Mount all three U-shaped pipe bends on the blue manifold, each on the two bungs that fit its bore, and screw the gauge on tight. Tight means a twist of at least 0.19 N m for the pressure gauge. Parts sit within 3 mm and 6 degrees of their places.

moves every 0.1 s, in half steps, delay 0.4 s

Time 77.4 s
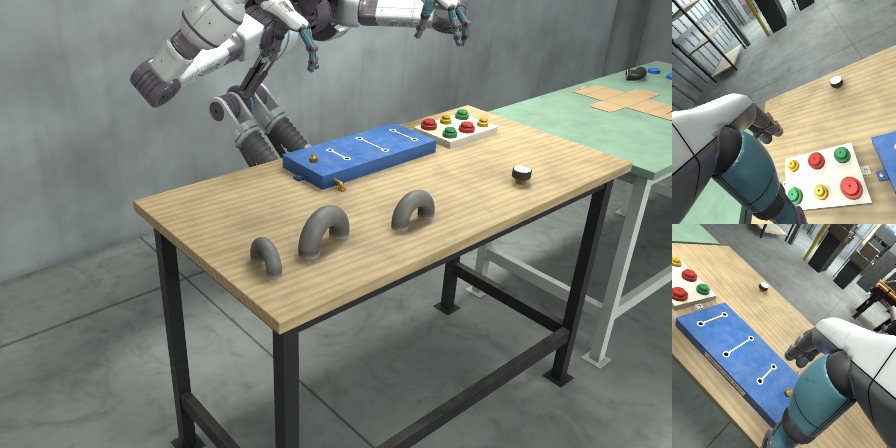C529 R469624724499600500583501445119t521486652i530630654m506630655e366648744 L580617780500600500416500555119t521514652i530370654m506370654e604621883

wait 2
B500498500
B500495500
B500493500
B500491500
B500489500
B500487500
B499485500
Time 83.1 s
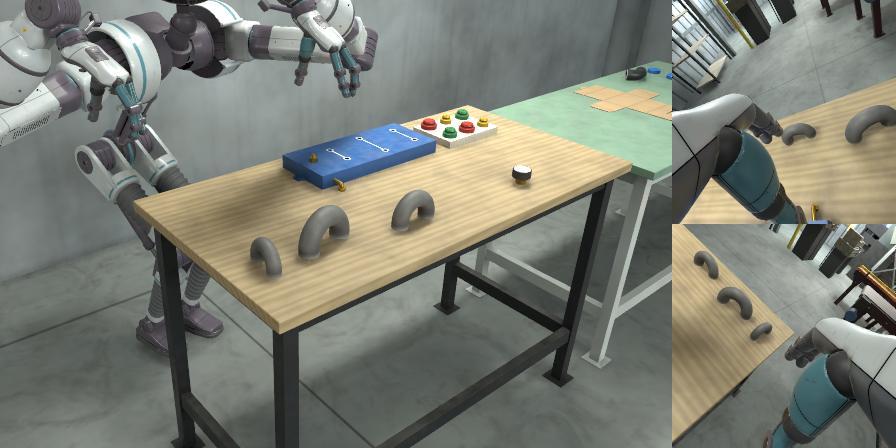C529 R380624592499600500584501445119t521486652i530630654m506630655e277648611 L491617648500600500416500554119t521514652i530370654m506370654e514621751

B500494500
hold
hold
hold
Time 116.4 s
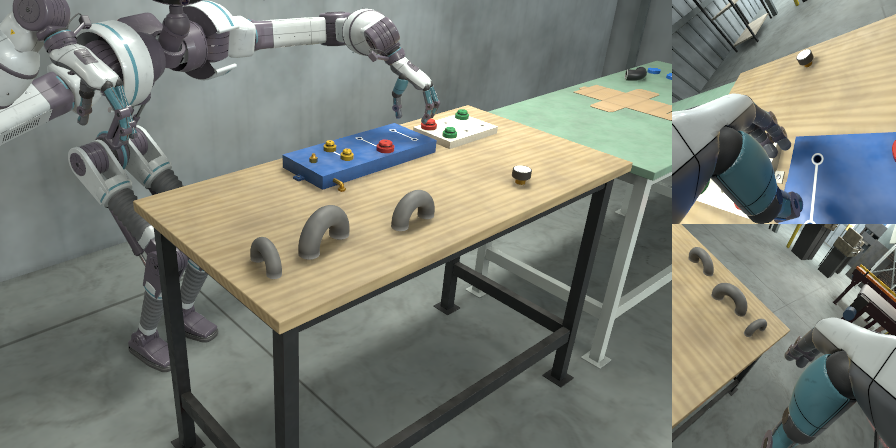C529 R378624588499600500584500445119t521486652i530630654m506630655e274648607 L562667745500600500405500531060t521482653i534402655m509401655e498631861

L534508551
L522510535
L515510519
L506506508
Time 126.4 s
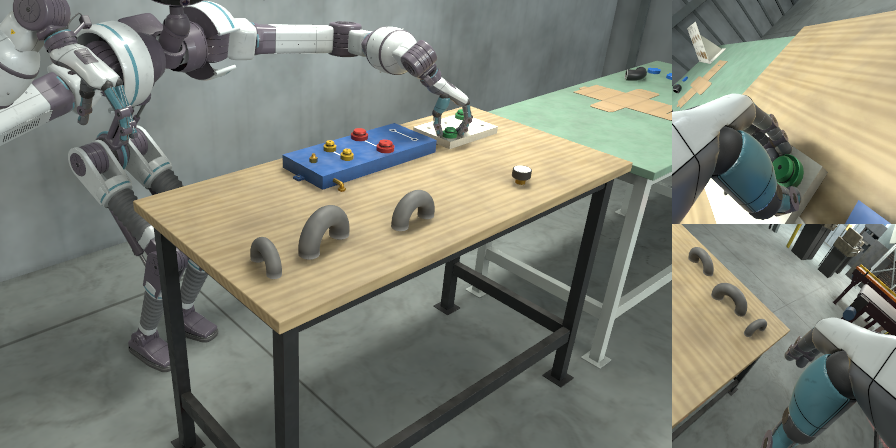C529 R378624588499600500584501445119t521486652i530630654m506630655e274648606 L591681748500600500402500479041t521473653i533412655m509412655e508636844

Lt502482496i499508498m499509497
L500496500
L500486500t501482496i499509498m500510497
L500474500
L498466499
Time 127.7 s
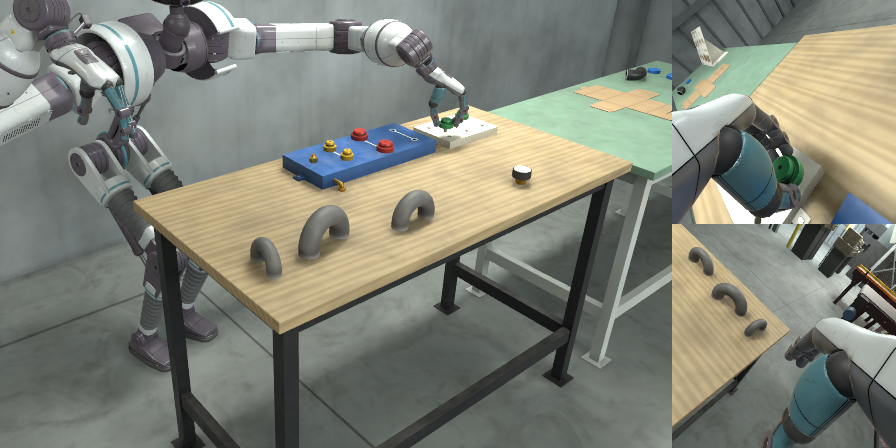C529 R378624588499600500584501445119t521486652i530630654m506630655e274648606 L583672744500600499402500479038t522472653i534414654m509414654e509634842

L454502473e508500482
L472506483
L488506492
L497504497
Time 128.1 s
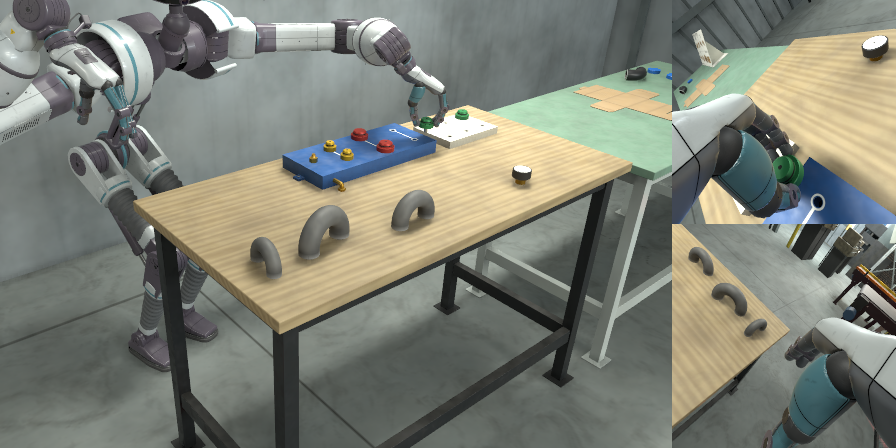C529 R377624588499600500584501445119t521486652i530630654m506630655e274648607 L566669733501600500402501479038t522472653i534414654m509414654e511633838

hold
hold
hold
L500506500
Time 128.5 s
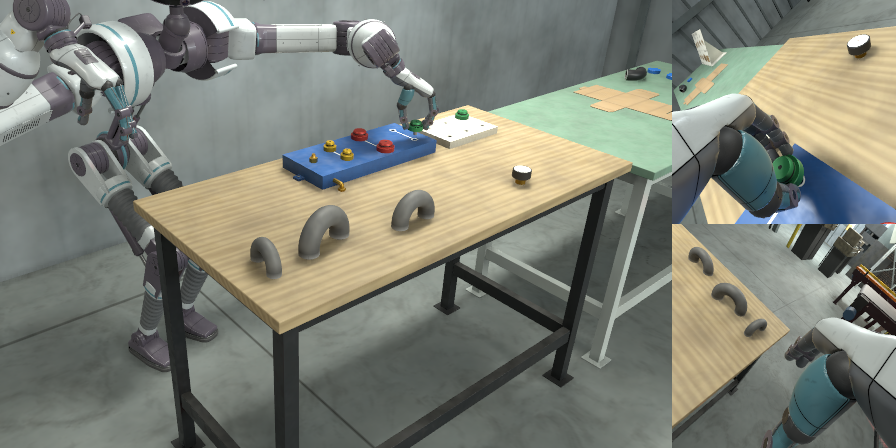C529 R378624588499600500584501445119t521486652i530630654m506630655e274648606 L561670730500600500402500479038t522472653i534414654m509414654e511634836

L500512500
L500514500
L500512500
L500512500
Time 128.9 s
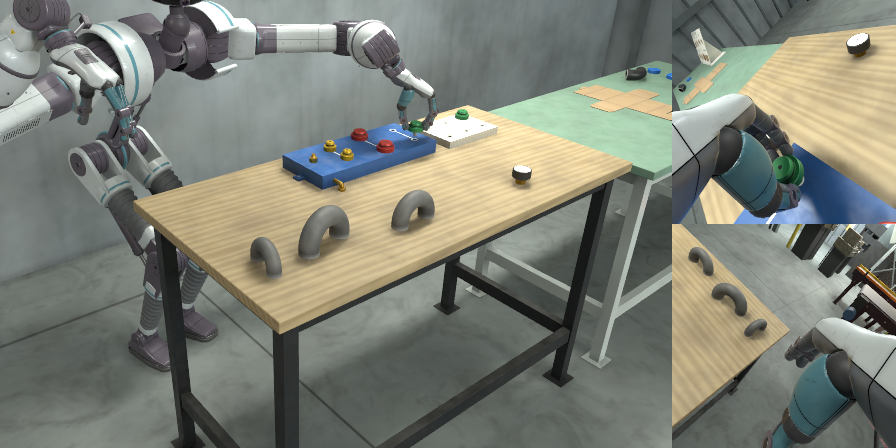C529 R378624588499600500584501445119t521486652i530630654m506630655e274648606 L561671730500600500402500479038t522472653i534414654m509414654e511634836

L500512500
L500516500
L500518500
L500516500
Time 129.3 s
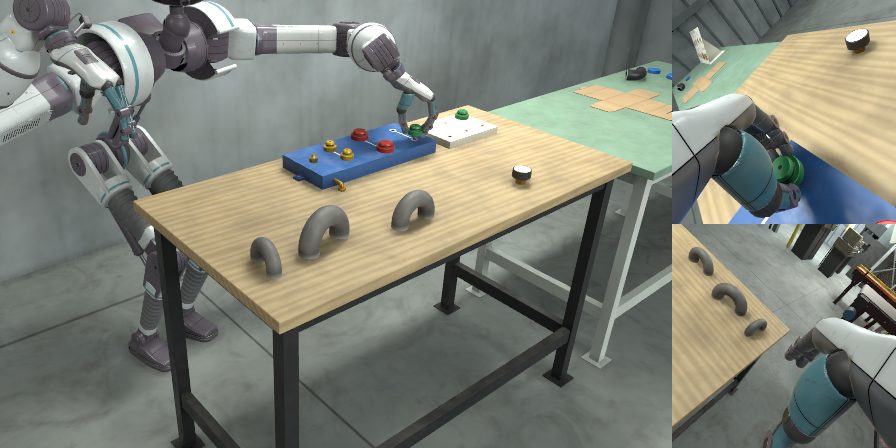C529 R378624588499600500584501445119t521486652i530630654m506630655e274648606 L561674730500600500402500479038t522472653i534414654m509414654e511635836

L498512499
L498508499
L500502500
hold
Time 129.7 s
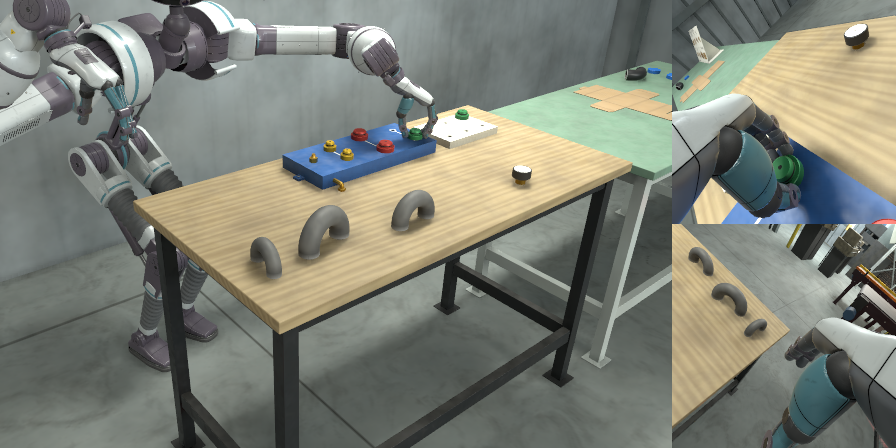C529 R378624588499600500584501445119t521486652i530630654m506630655e274648606 L561677730500600500402500479038t522472653i534414654m509414654e511637837

hold
Lt500491498i499504499m500505499
L500500500t501500500i500500501m500501500
Lt500501500i500499500m500499500
L500498500
L500492500t500501500i500499500m500499500
L500482500i500499500m500499500
L501466503t500504500i500495500m500495500
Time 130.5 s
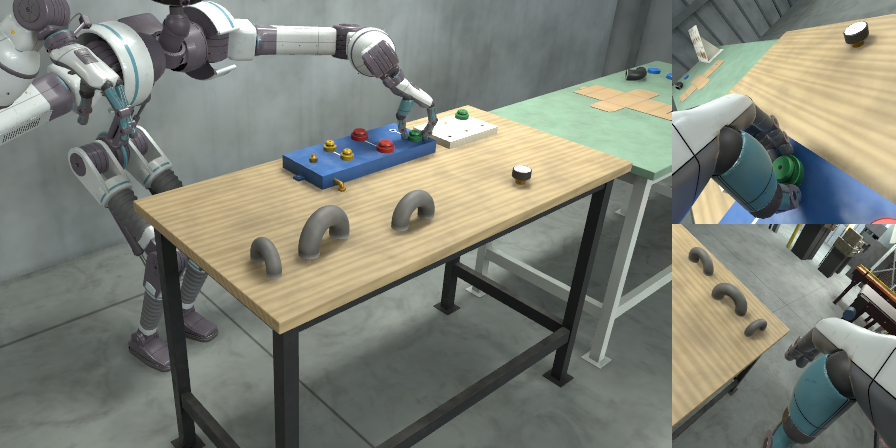C529 R378624588499600500584501445119t521486652i530630654m506630655e274648606 L561677730500600500402500479041t522474653i534412655m509412655e511637837

L504458506m500495500e500478506
L515458519
L527466534t499500500m500499500
L542474553t500502500i500498500m500497500
L552482567i500498500
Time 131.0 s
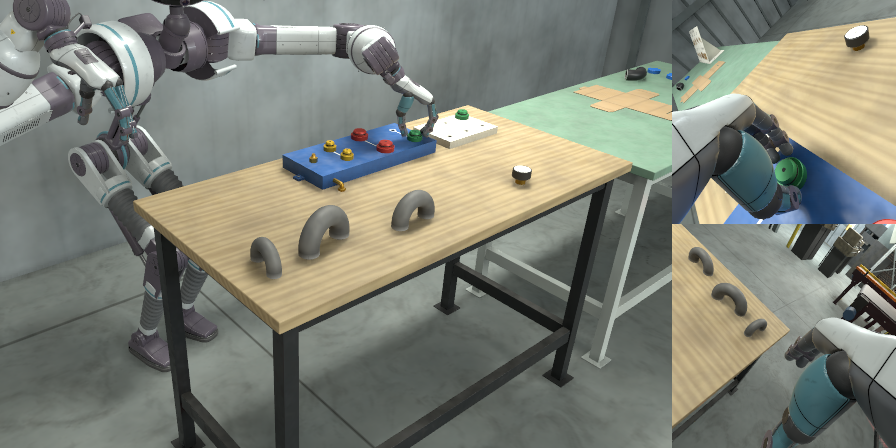C529 R378624588499600500584501445119t521486652i530630654m506630655e274648606 L561673730500600500402500479047t522476653i534409655m509409655e511634837

L560490580e473490556
L563496584t500501500
L565498586
L563504584
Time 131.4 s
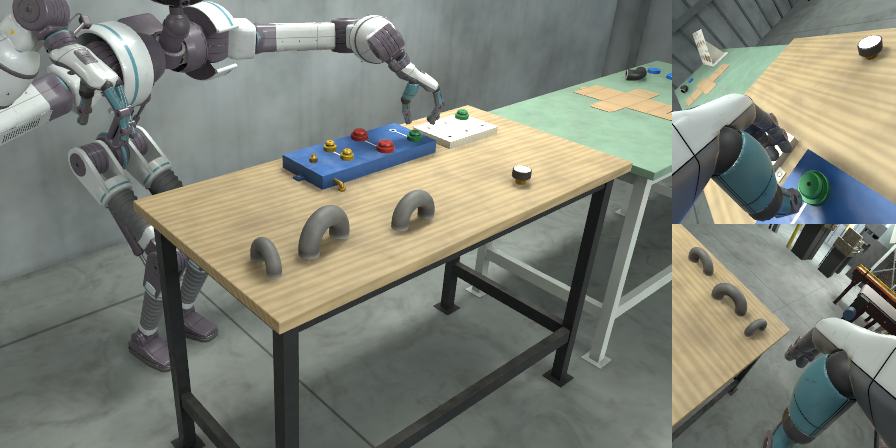C529 R378624588499600500584501445119t521486652i530630654m506630655e275648606 L567666738500600500402500479052t521478653i534406655m509405655e508632844

L565502584
L565504586e477496539
L565504586e478490537
L563504584
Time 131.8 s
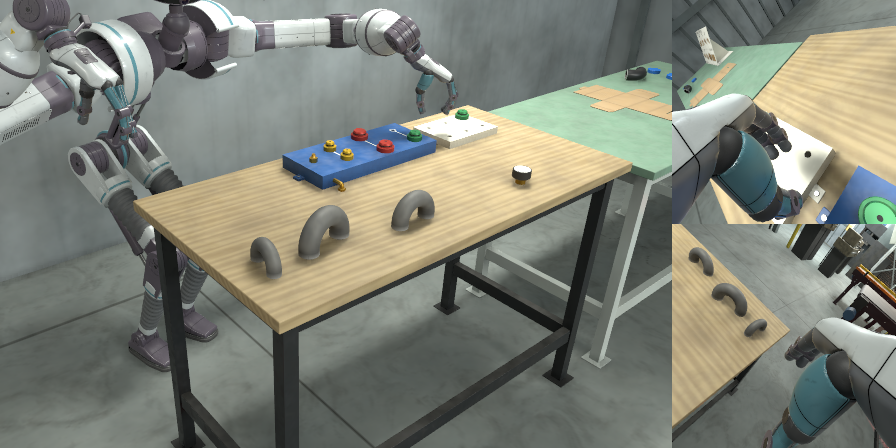C529 R377624588499600500584500445119t521486652i530630654m506630655e274648607 L580665756499600500402499479054t521479653i534405655m509404655e503631854

L561504579
L556508573
L547510562
L536510550
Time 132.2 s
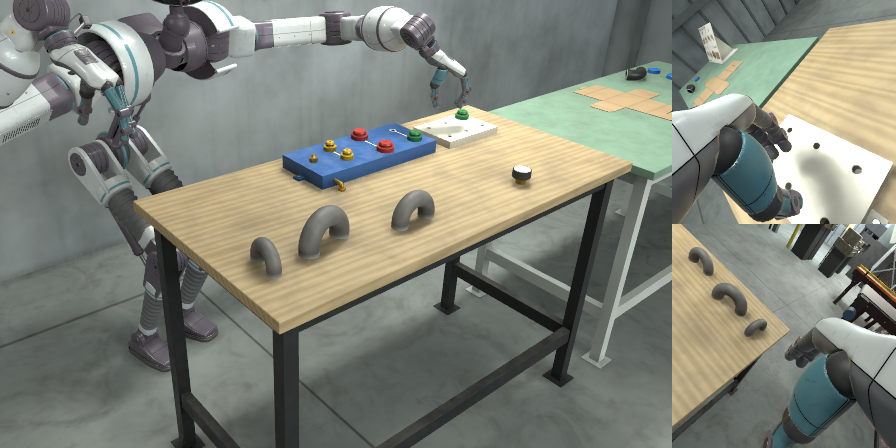C529 R378624588499600500584500445119t521486652i530630654m506630655e274648606 L593666774499600500402499480054t521479653i534405655m509404655e498630861

L523512533
L515512519
L506508508
hold
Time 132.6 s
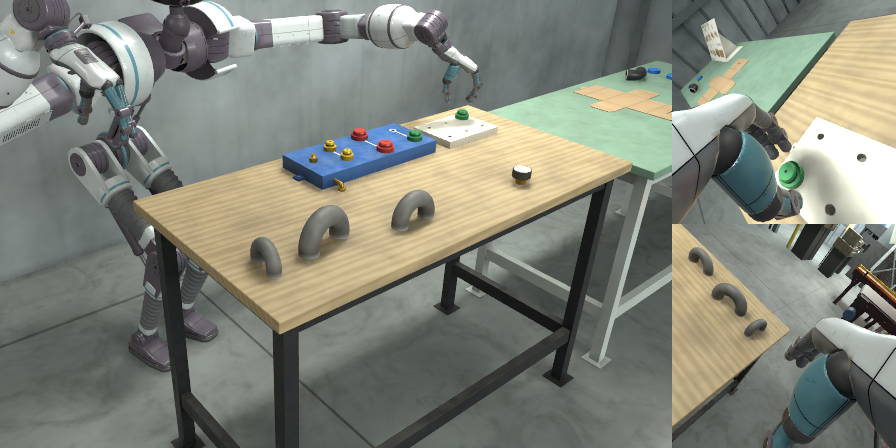C529 R378624588499600500584500445119t521486652i530630654m506630655e274648606 L604668789499600500402499479054t521479653i534405655m509404655e496631863

hold
L499508496
L501520492
L501534492
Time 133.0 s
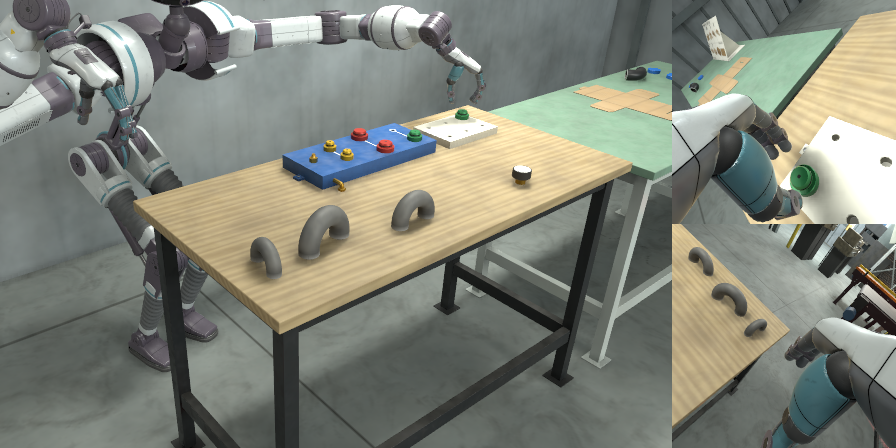C529 R378624588499600500584501445119t521486652i530630654m506630655e274648606 L607669793500600500402500479055t521479653i534405655m509404655e496631864

L501544496
L500544500e496500505
L500536500t500498500i500502500m500503500e496498505
L500522500t500494500i500506500m500506500e500504500
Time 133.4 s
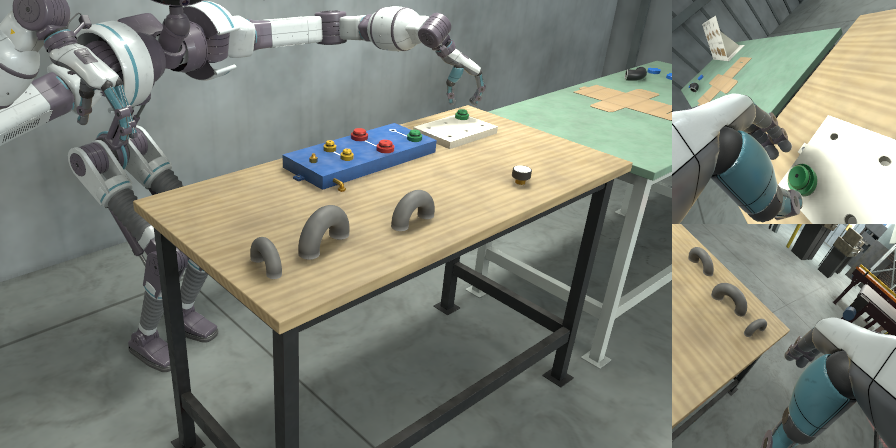C529 R378624588499600500584501445119t521486652i530630654m506630655e274648606 L607672791500600500402500479055t521479653i534405655m509404655e496632864

L500516500t500491500i500509500m500509500
L500508500t500490500i500510500m500510500
Lt500490500i500506500m500506500
Lt500498499i499502499m499502499
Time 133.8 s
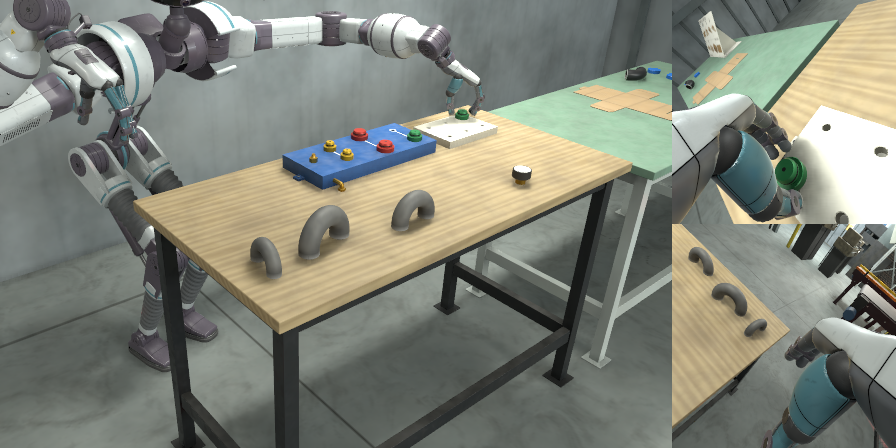C529 R378624588499600500584501445119t521486652i530630654m506630655e275648606 L607680791500600500402500479052t522478653i534406655m509406655e496633864

L500504500499500502500t501491498i499504499m499504498
Lt501485496i499508498m499508497
L500502500t501483496i499509498m500508497
L500496500t501482496i499511498m500510497
